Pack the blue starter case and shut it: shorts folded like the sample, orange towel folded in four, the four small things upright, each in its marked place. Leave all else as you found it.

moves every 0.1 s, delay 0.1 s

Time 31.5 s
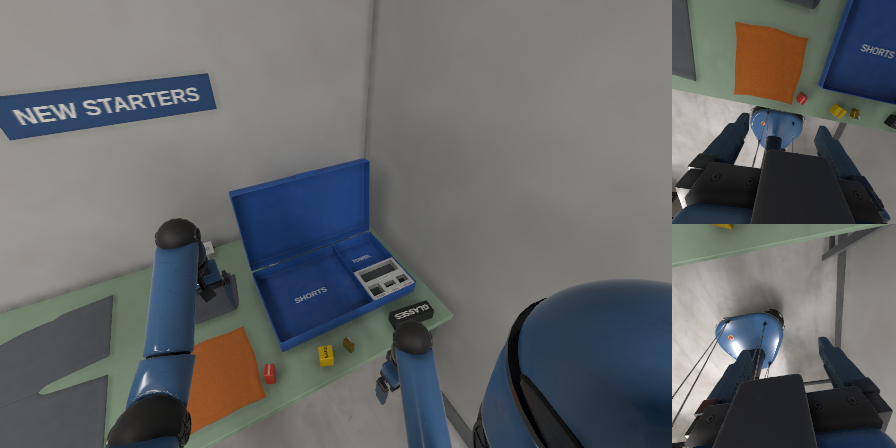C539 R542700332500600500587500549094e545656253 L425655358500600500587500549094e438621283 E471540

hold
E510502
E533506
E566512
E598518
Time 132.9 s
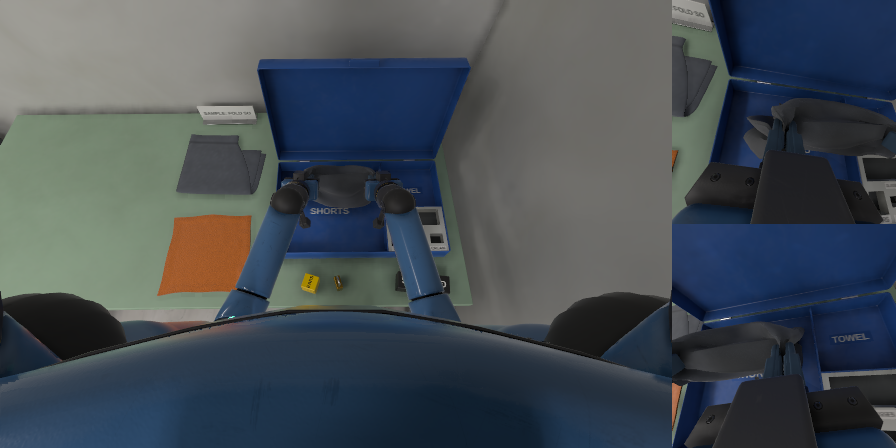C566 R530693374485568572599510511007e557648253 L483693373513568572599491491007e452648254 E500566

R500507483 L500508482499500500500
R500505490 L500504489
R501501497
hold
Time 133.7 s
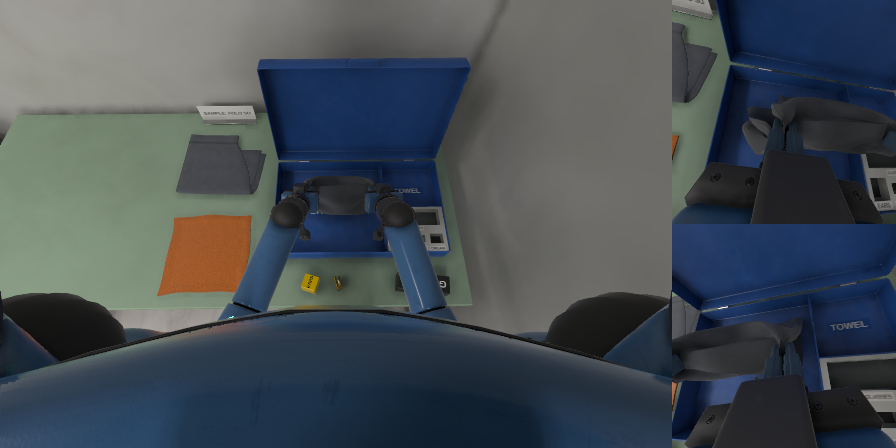C566 R530695368485569571599509511007e558648249 L483695367513569571599490491007e450648249 E500566

R500499499
hold
hold
R501505493498500500500 L500505493498500500500
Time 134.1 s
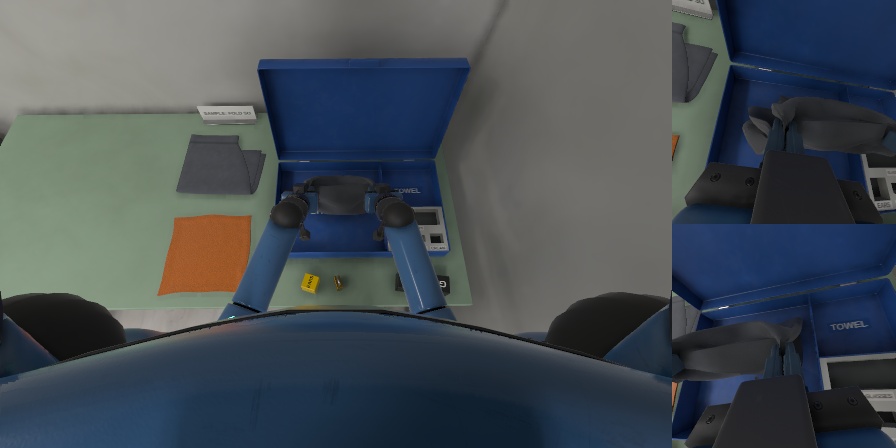C566 R530695368485569571599509511007e558648249 L483695368513569571599490491007e450648250 E500566

R501511486497500500500 L500511486497500500500
R501513483497501500500 L500513483497500500500
R500512483496501500500 L500513483497500501500
R500513483496500500500 L500512484496500501500
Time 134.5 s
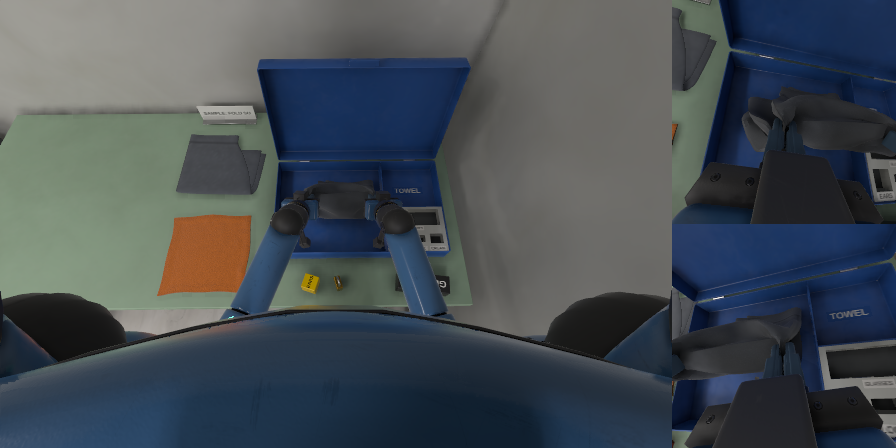C566 R530701362485572567599510510007e559648245 L483701361513572568599490491007e449648246 E500566

R501513484496500500500 L500513484496500500500
R501513485496500500500 L500513484496500500500
R500513485497500500500 L500513484496500500500
R500513484497500500500 L500513484497500500500
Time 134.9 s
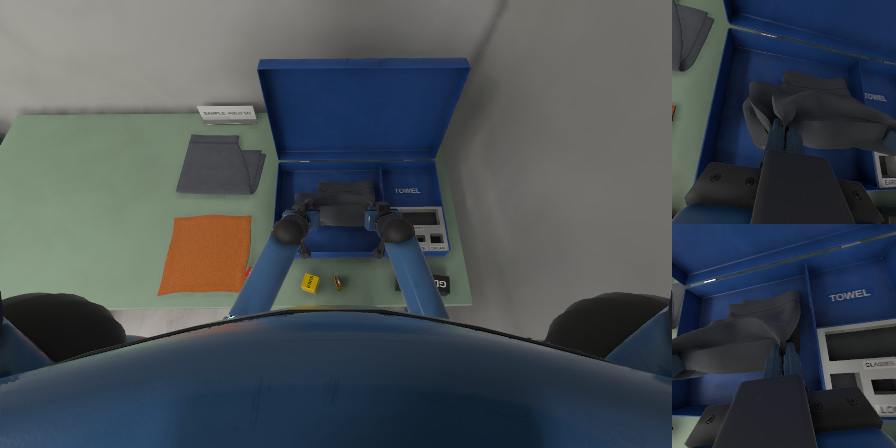C566 R530707355485576563599511510007e560648241 L483707354513576563599489492007e448648243 E500566

R501513483496500500500 L500513484497500500500
R501513485495500500500 L500513486496500500500
R501513488495500499500 L500513488494500500500
R501514490495500499500 L500513490494500500500
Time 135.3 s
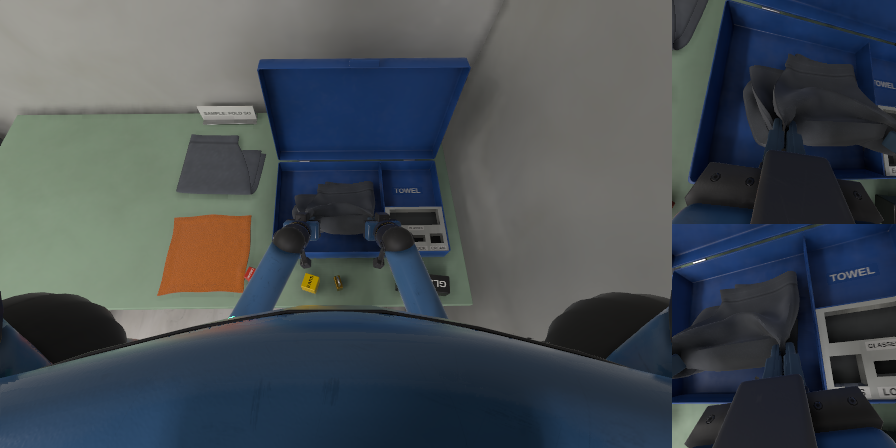C566 R531713349485580558599511509007e560648240 L483713348513580558599489493007e447648242 E500566

R501514490494500500500 L500513490494500500500
R501513490494500500500 L500514489494500501500
R500513490494500500500 L500514489494500500500
R500513489494500500500 L500513489494500500500
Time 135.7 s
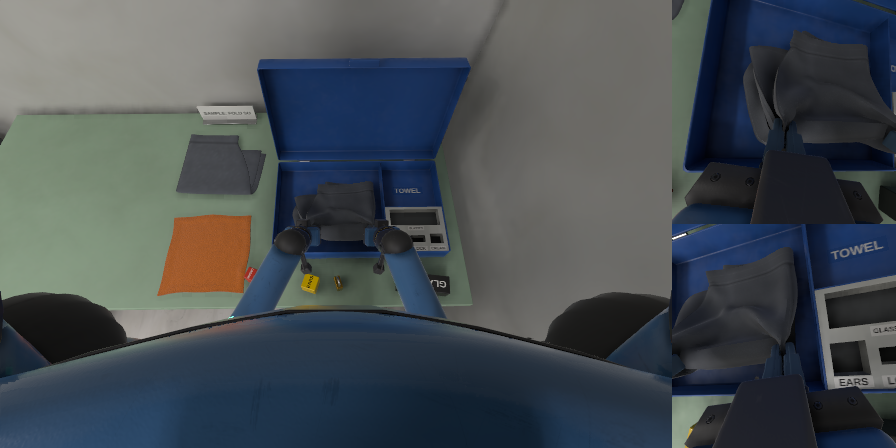C566 R531719344485585551599512508007e560648240 L484719343514585551599488494007e447648242 E500566

R501512490495500500500 L499512490495500500500
R501507493 L500507494497500500500
hold
R500500499
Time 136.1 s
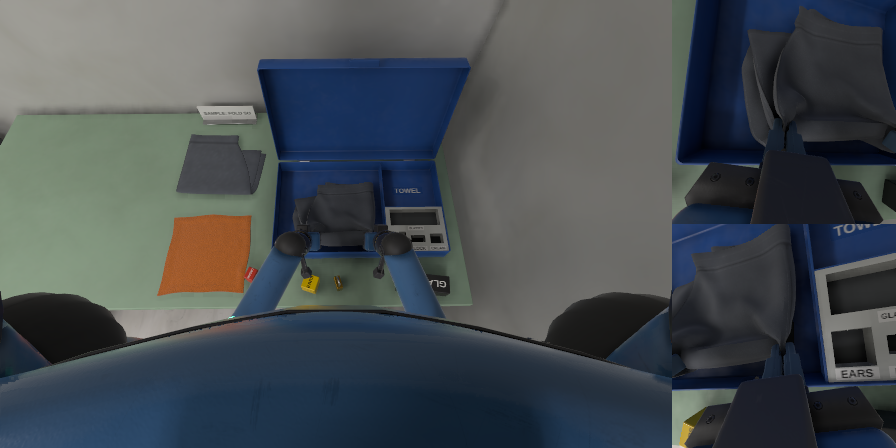C566 R531723341485587547599513508007e560648240 L484723341514587546599488494007e448648242 E500566

hold
R500500500499500499500 L499500499
R501504498497501499500 L499505498498499501500
R501509496496501499500 L499510496496499502500
R501512496496501498500 L499511496495499502500
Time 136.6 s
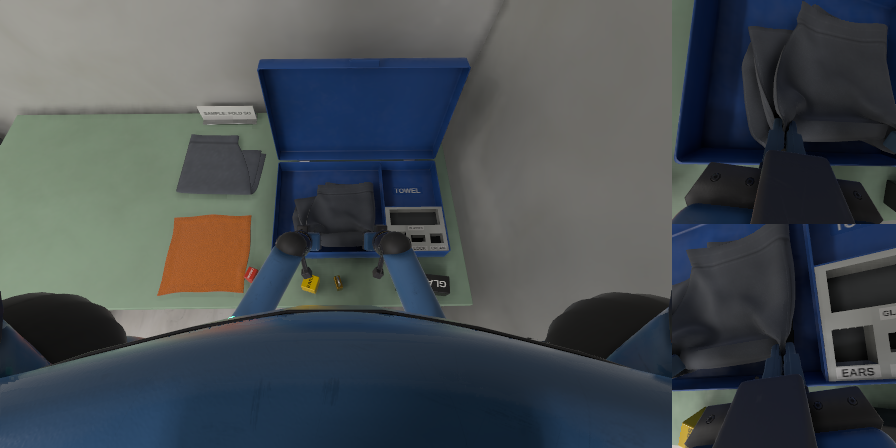C566 R531725341486589544599512507007e560648242 L483725340512589544599489495007e448648244 E500566

R502513495495501498500 L499512495495499501500
R502512495495501499500 L499512495496500501500
R501511496496500499500 L499511495496500502500
R501506497 L499506497
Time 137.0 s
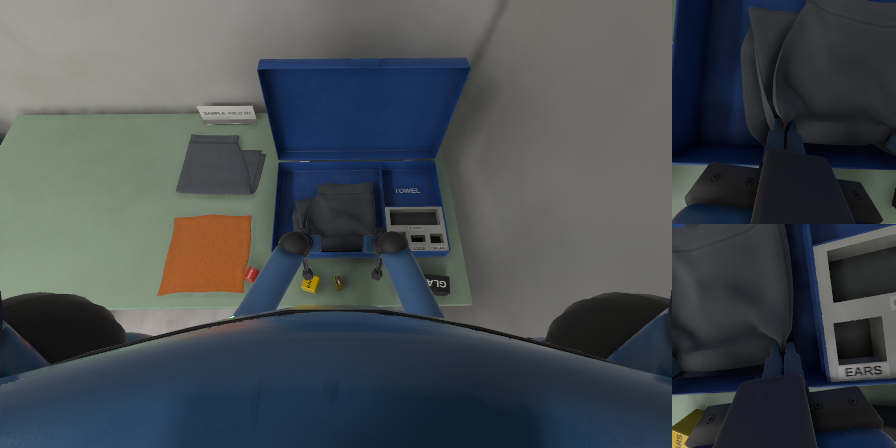C566 R531731339488592538599510505008e559648245 L483730338510592538599490497007e449648246 E500566

R501502498499500499500 L499502498
hold
hold
hold
R502499500500501500504 L497501499499500500505
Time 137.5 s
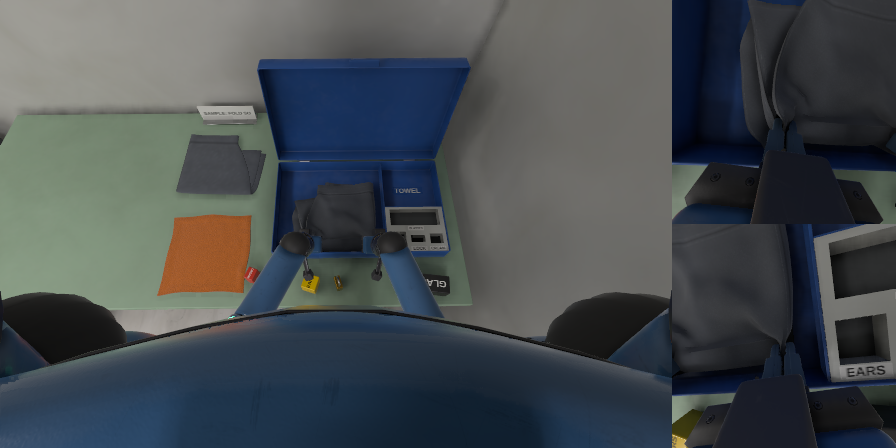C566 R531731339489592537599510505008e559648245 L483731338510592538600491497007e449648247 E500566

R504500500500501500516 L495501500499500500517
R506500499 L494500500
R506500499500500499526 L494500499500500501533
R506498500 L494499499
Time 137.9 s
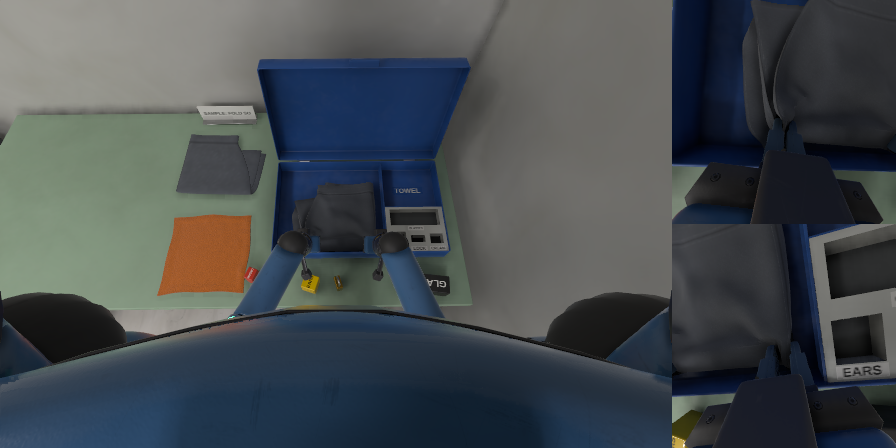C566 R533731339489592537599510505030e559648245 L481731338510592537599490497007e449648246 E500566

R506497500 L493498499
R504494500 L494495500
R503490500 L498490500
R502482497 L501481497
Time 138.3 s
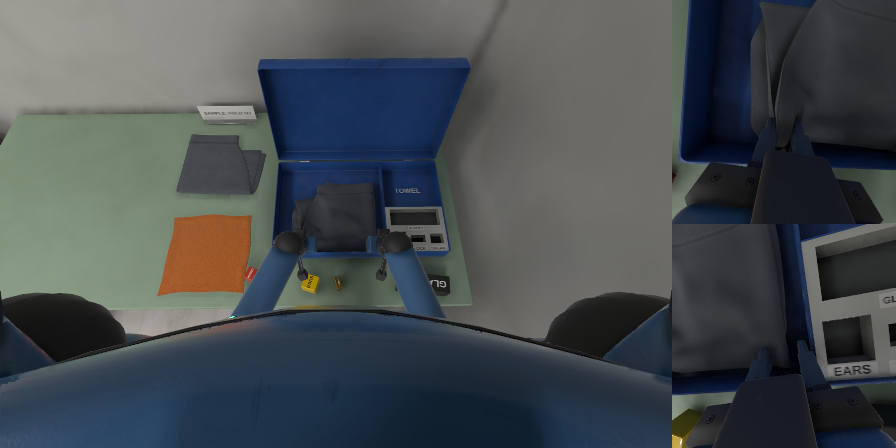C566 R535729339489592537599510505040e559648243 L479729338510592537600491497038e449648245 E500566

R500474495 L501474495
R500471494 L501471494
R500471493 L500471493
R500471494 L500471493
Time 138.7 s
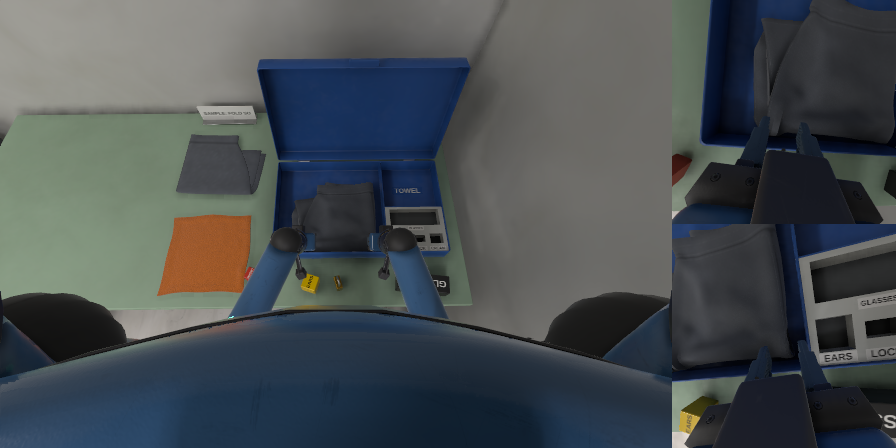C566 R535718337489592538599510505040e560647238 L479718336510592537600491497040e447648240 E500566

R500473494 L500473495
R500484497 L500484497
R500495499
hold
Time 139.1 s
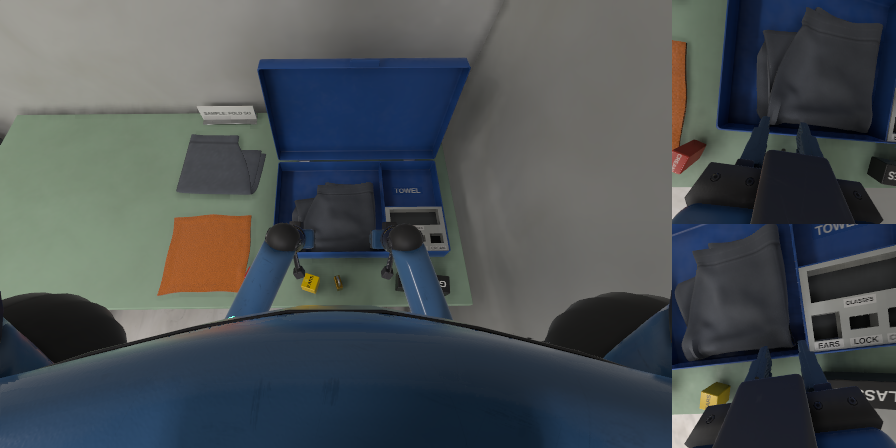C566 R536709335489592538599510505040e561647235 L479709334510592537600491497040e446647237 E500566

L500500501
hold
B500503500
B499509500
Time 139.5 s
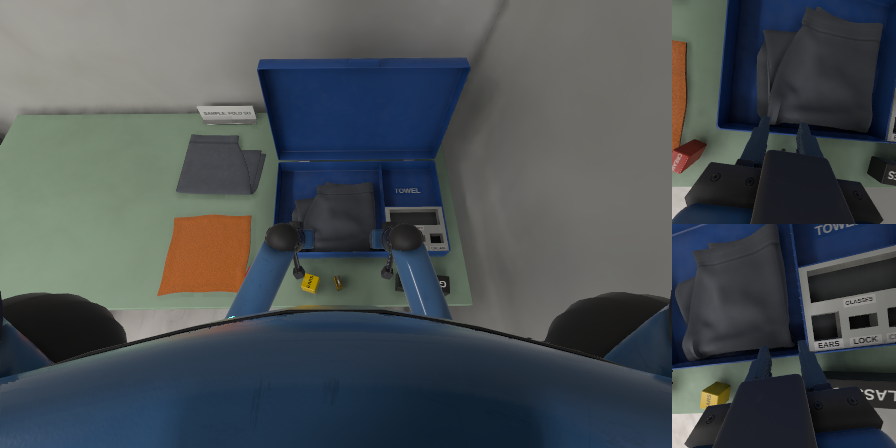C566 R535709334489592537599510505040e561647235 L479709334510592537600491497040e445647237 E500566

R499500500 B497515500
B496521501
B496527501
B495532501
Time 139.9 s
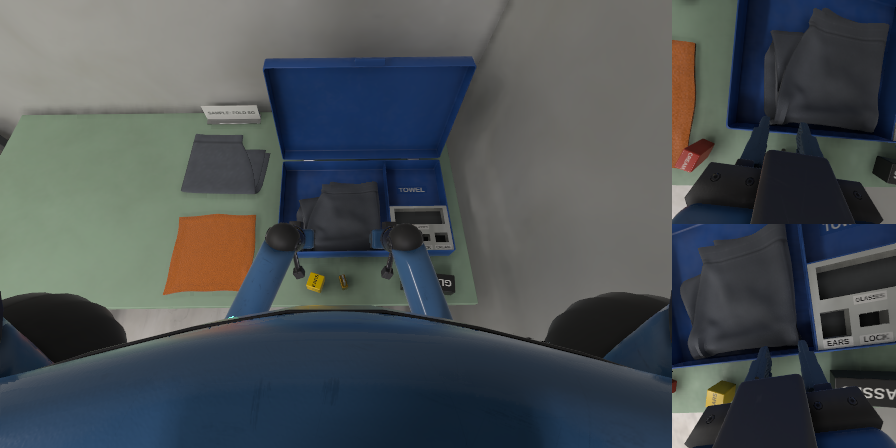C566 R535709334489592537599510505040e558647235 L479709334509592537600491497040e443647237 E500566

B494537501
B494541501
B494544501
B493546501
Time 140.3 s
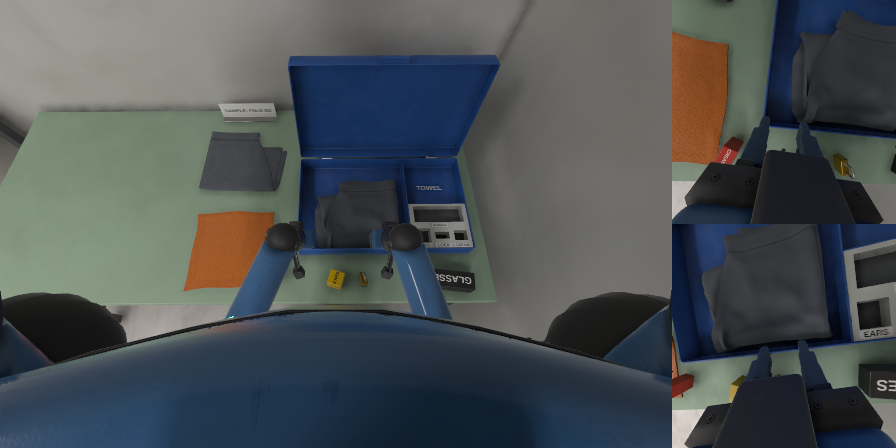C566 R535709335489592537599510505040e558647235 L479709334510592537600491497040e443647237 E500566

B492549501
B492551502
B492553502
B492553501
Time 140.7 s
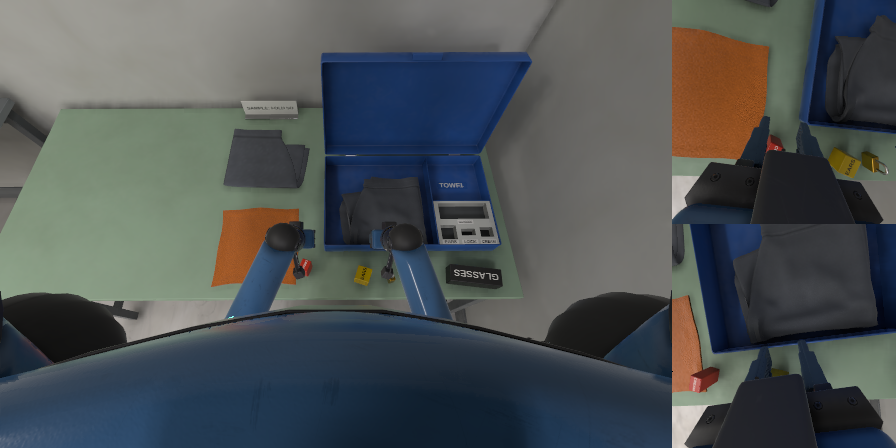C566 R535709335489592537599510505040e558647235 L479709334510592537600491497040e443647237 E500566

B492553501
B492552502
B492550502
B493547501
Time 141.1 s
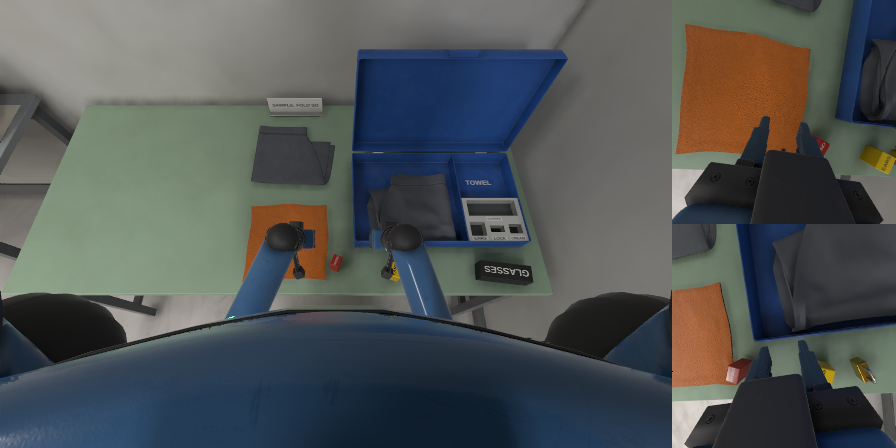C566 R536709334489592537599509505040e559647235 L479709334510592537600491497040e444647237 E500566

B493544501
B494541501
B494536501
B495532501
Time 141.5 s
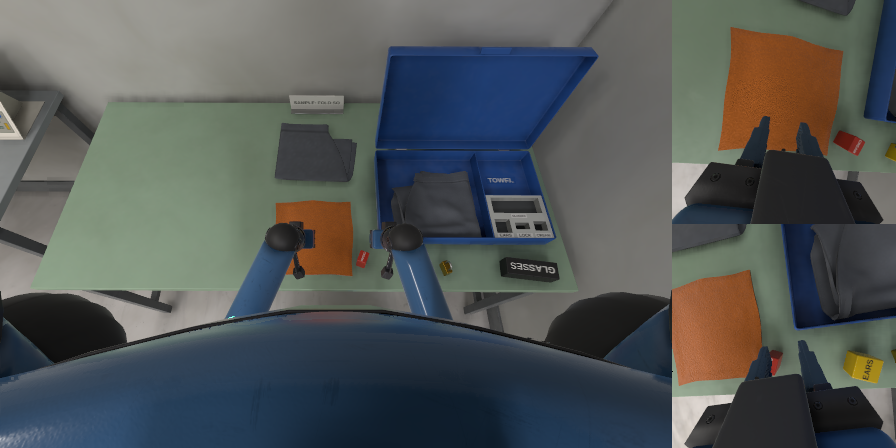C566 R536709335489592538599509505040e560647235 L480709334510592537600491497040e445647237 E500566

B496527501
B497521500
B498515500
B498509500
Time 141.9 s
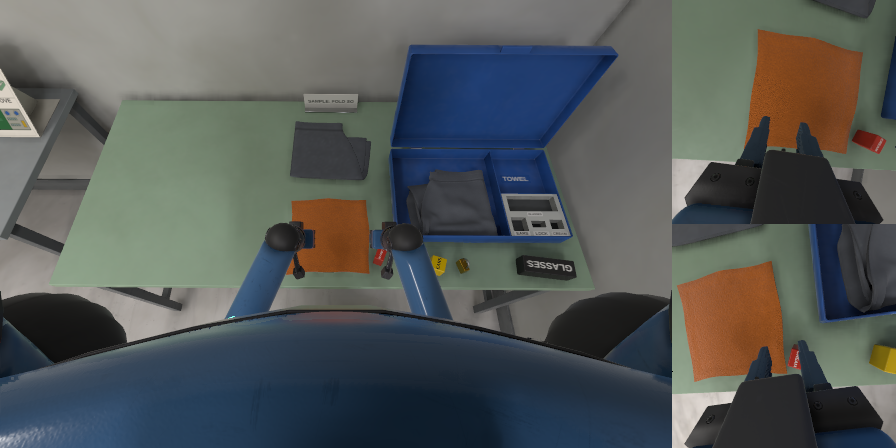C566 R536709335490592538599509505040e561647235 L480709334510592537599490497040e446647237 E500566

B499504500
hold
hold
R500502499499497499500 L500501499500503501500
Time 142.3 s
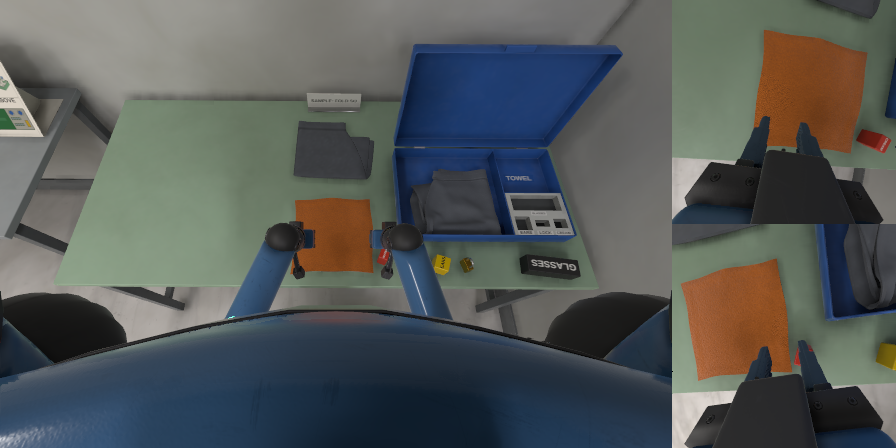C566 R535709335489592537599509505040e561647235 L479709334510592537600491497040e446647237 E500566

R499503498499493498500 L499503498499507502500
R498504497499491498500 L498505497498509502500
R498504496499491498500 L498505496498509502500
R498505496499490497500 L499505495499510502500
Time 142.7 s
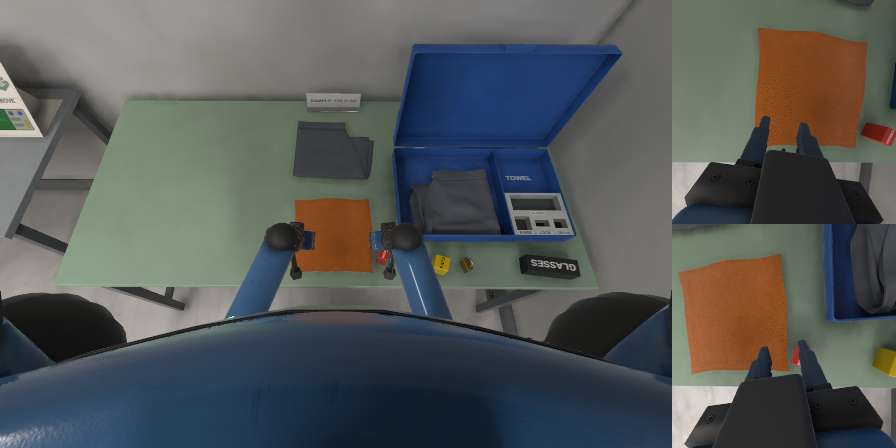C566 R535711333488593535599507515040e561647236 L479711333511593535599493487040e446647238 E500566

R499506496498488497500 L499505495499512503500
R499506495498487497500 L499506496498513503500
R499506495498487497500 L499507496498513503500
R498507495498486497500 L498507495498514504500
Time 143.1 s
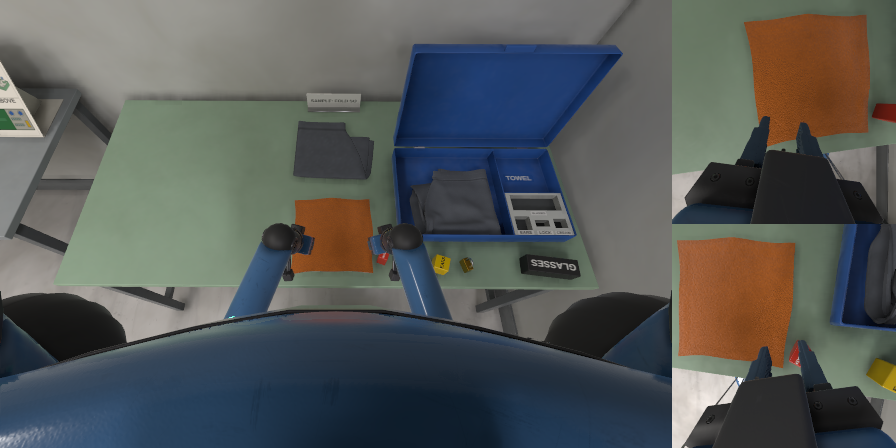C566 R534713331486594530594503533040e560647237 L478713331513594530595497469040e447647238 E500566

R498507495498486496500 L498507494498515504500
R499507494498485496500 L498507494498515504500
R499507494497484496497 L498508494497515504497
R499508494497484496500 L498508494497516504500
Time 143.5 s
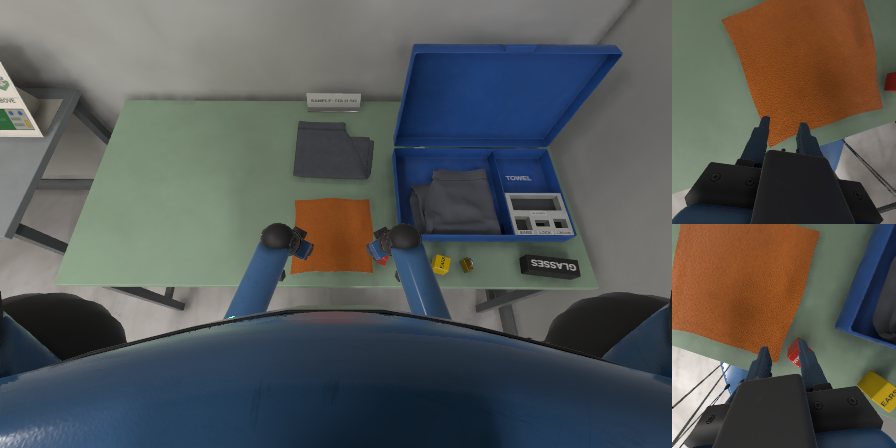C566 R534717329486596524584499554040e560647238 L478717328514596524585501448040e447648239 E500566

R499509494497484496500 L498508495498516504500
R499508494498483496500 L497508494498517504500
R498508494498483496500 L497508494498517504500
R498508494497484496500 L497508494497516504500
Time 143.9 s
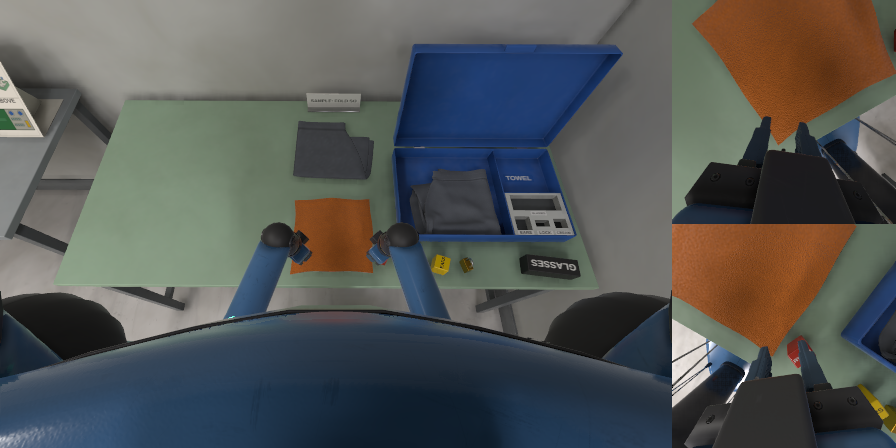C566 R533720326487598517568497573040e560648240 L477720326513598517569503428037e448648240 E500566

R499508493497484496500 L497508494497516504500
R500508493498484496500 L498508494498516504500
R500508494498484496500 L498507494498516504500
R499507495498484496500 L497507494498516504500
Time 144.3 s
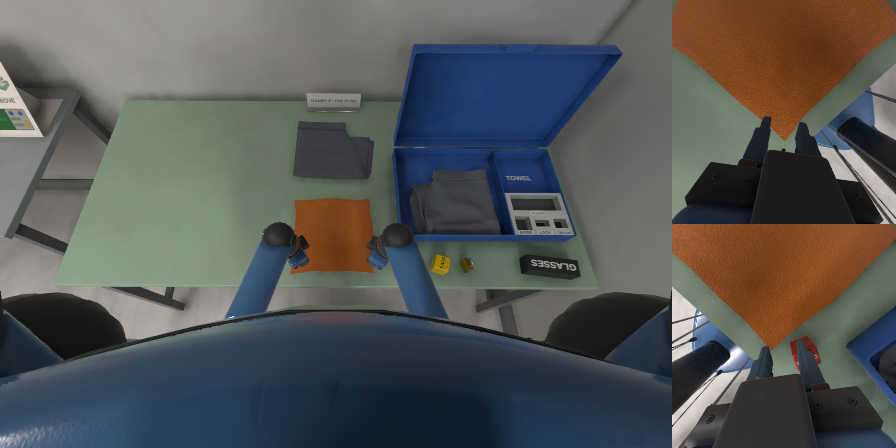C566 R533724324490599510547496588037e559648243 L476724323510599510549504413037e448648242 E500566

R499510494497485496500 L497507495498515504500
R499513493496486497500 L498507496498514504500
R500515491496487497497 L498507496498513504497
R500518490495487498500 L498506497498512503500
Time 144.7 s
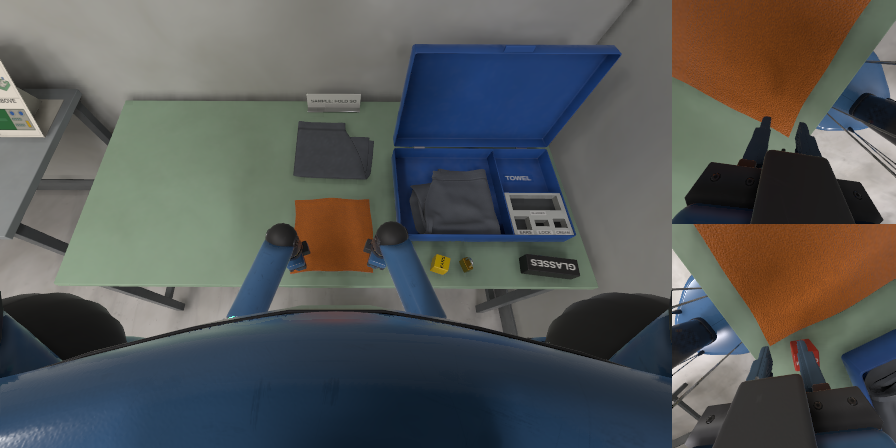C566 R533724324495600508526494596038e559648245 L474727321506600505527503404037e449648245 E500566

R500520489494488498500 L498506498498512503500
R501521488493489499500 L499506498498511503500
R502523486491490499500 L499505498498510503500
R503525485491491499500 L499504499498509502500
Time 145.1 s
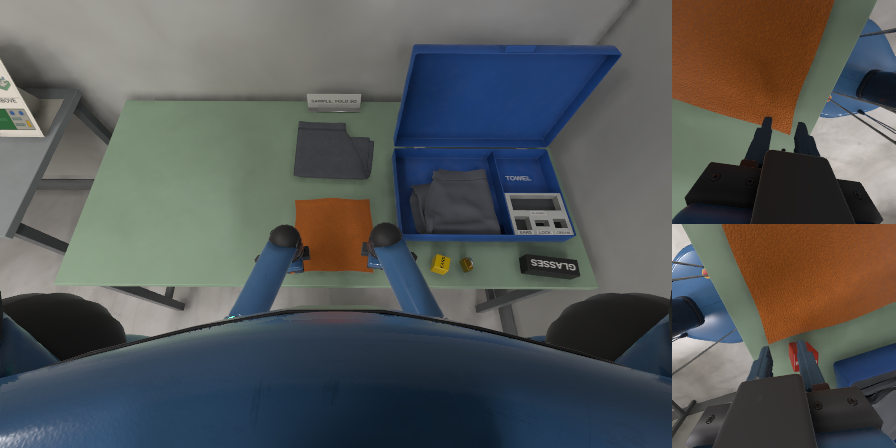C566 R532725323499600508508492599037e559648246 L474730320502600502509502400034e450648246 E500566

R504526485491493500500 L499503500499507502500
R506526485491496500500 L500501500499504501500
hold
L502500502
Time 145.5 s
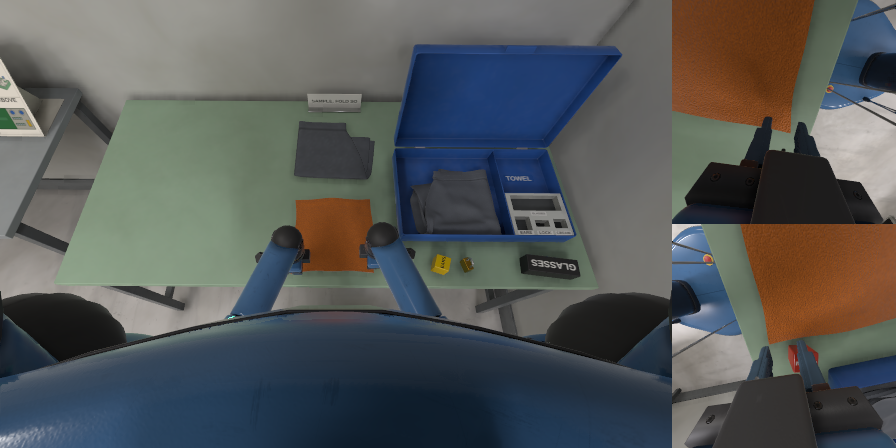C566 R532725323501600508498492600037e560648247 L473731319501600500500500400034e450648247 E500566

hold
R507523487492502501500
R504513493495501501500
R501502499499500500500
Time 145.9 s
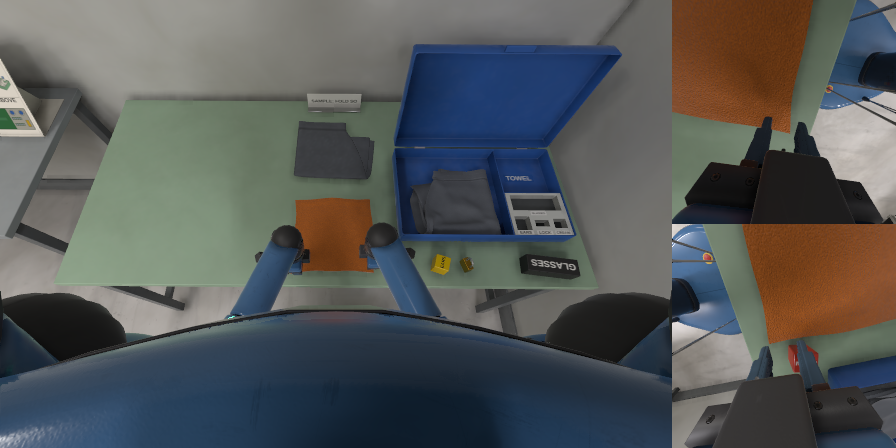C566 R531725323501600508498492600036e560648246 L473731319501600500501500400034e450648247 E500566

R500494501
R500489502498501501503
R500490500
R499496499
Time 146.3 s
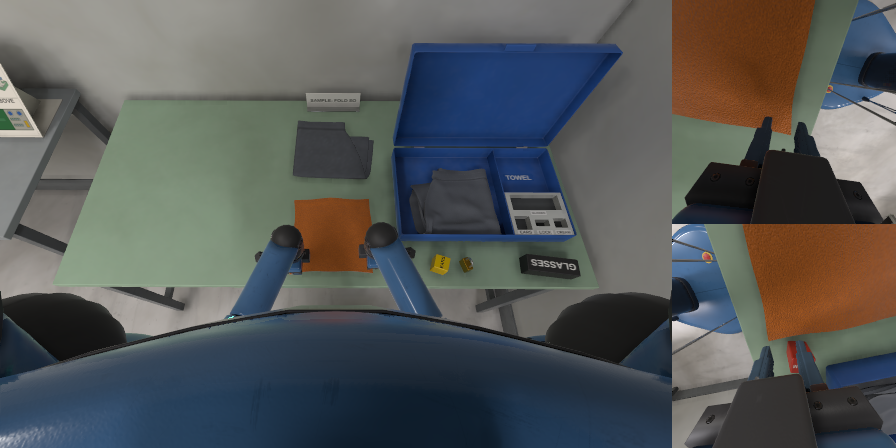C566 R531722322501600508498492600034e559648244 L473731318500600500501500400034e449648245 E500566

hold
hold
hold
hold
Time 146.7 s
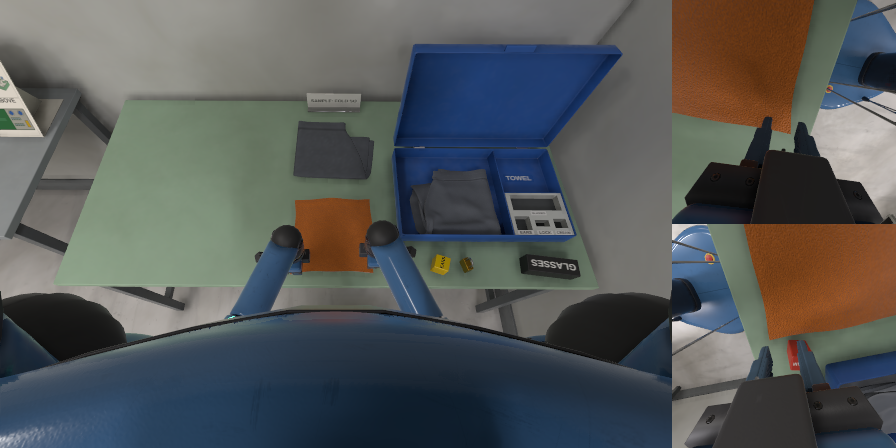C566 R531721322501600507498493600037e559648245 L473731318500600500501500400034e449648246 E500566

R497501496499500500500 L498501499501500500500
R494503492497501501497 L496502498
R493504490497501501500 L495503498502500500500
R493504491497501500500 L495502499
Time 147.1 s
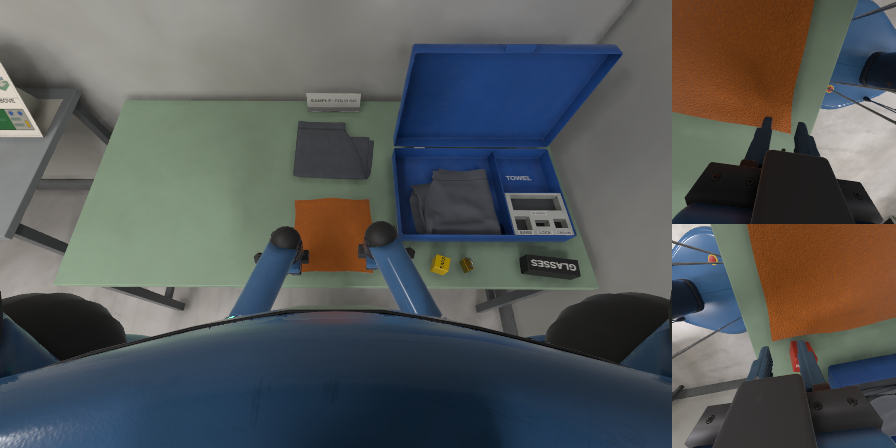C566 R529722320500600504499496600037e559648245 L472731318500600501501501400034e449648244 E500566

R496509494 L497502500
R499514499 L499503500
R500517501 L500504500
R500517500 L500503500
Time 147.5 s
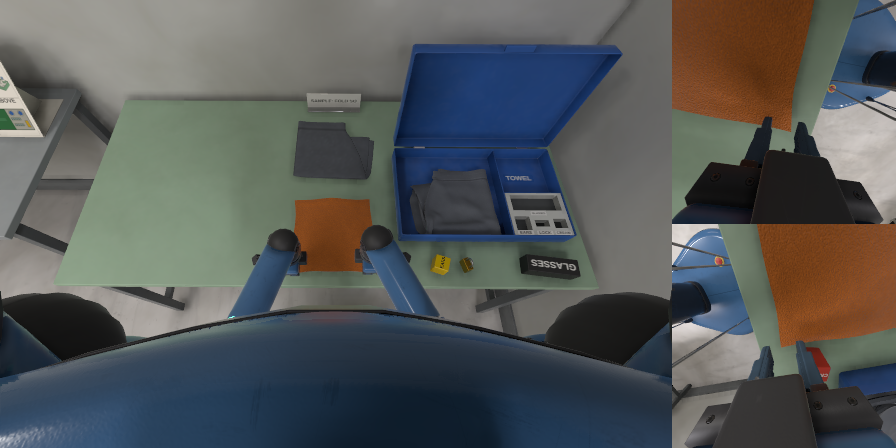C566 R528727318501600502500498600034e559648246 L471733318500600502501502400034e449648244 E500566

R500516500 L500503500
R500515500 L500503500
R500512500 L500504500
R500508500 L500505500
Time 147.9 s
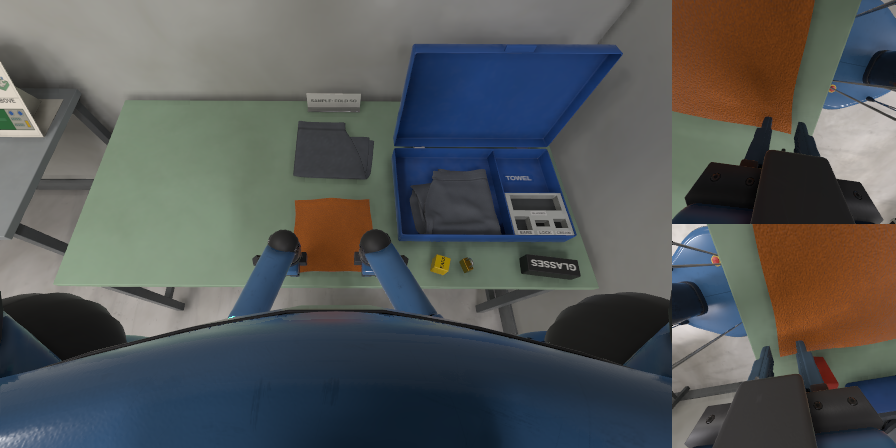C566 R528734318501600502500498600034e558648248 L471734318500600502501502400034e449648245 E500566

R500506500 L500506500
R500506499 L500506500
R500506500 L500506500
R500506500 L500506500
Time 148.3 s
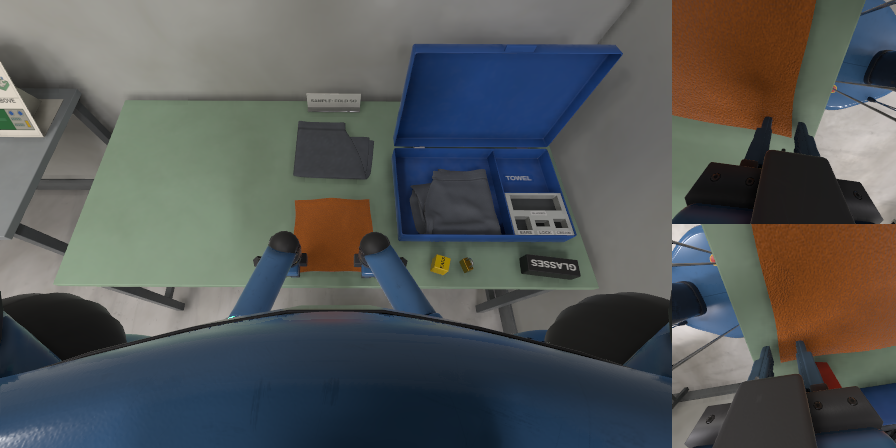C566 R528737318500600502500498600034e558648249 L471737318500600502501502400034e449648246 E500566

R500505500 L500506500
R500505500 L500505500
L500504499
R500504499
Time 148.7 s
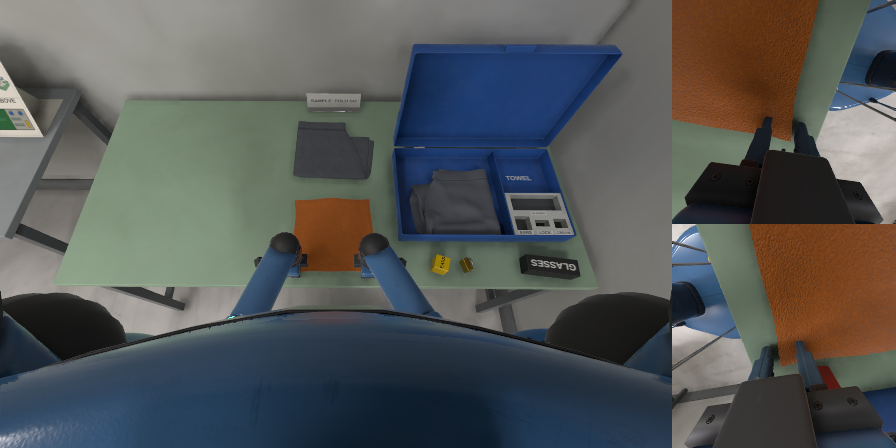C566 R528739319500600503500497600034e557648250 L471739318500600503501503400034e449648247 E500566

hold
hold
R500503500500500501495 L500503500501500500495
R500503500502500501490 L500502500502500500490
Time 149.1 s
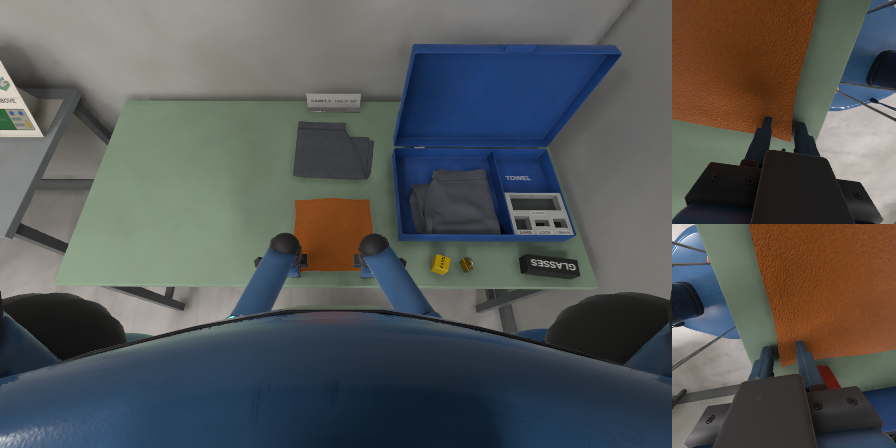C566 R528739319500600504500496600034e558648250 L471739318500600503501503400033e449648246 E500566

R500503501 L500502501502500500500
R500503503501500500485 L500502503501500500490
R501503502 L500502504
R501503502500500500494 L500502502500500500490
